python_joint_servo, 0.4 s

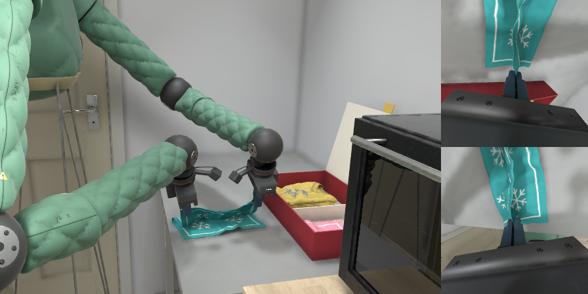R joints -8 38 -38 126 31 -69 50, 420 -106 59, 18 40 -90, 0 -91 -41, 2. L joints 47 9 -86 87 37 -107 -105, 627 -107 60, 10 40 -91, 1 92 40, 2. Torso joints 938. Base. Camera 199 -1071 506, 30 92 -26, 95 -31 1
right.servo_j([-0.139, 0.659, -0.660, 2.204, 0.538, -1.210, 0.876])
right.gripper.move(0.002)
left.servo_j([0.828, 0.157, -1.497, 1.511, 0.648, -1.859, -1.827])
left.gripper.move(0.002)
torso.move(0.938)
base.move(0.000, 0.000, 0.000)

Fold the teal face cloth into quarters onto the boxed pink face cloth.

right.servo_j([-0.143, 0.678, -0.653, 2.187, 0.583, -1.181, 0.850])
right.gripper.move(0.003)
left.servo_j([0.823, 0.131, -1.501, 1.471, 0.651, -1.867, -1.824])
left.gripper.move(0.003)
